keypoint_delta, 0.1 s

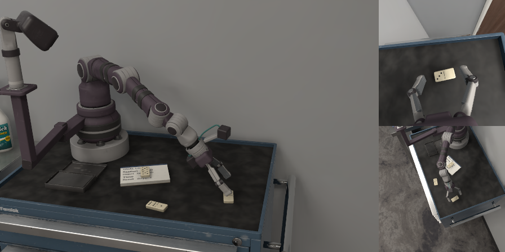R 80 539 934, 61 79 -2, -5 1 -100, 68. Camera 581, -1 39 92, 100 2 0

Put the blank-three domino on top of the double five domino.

R500503500502498498501498498
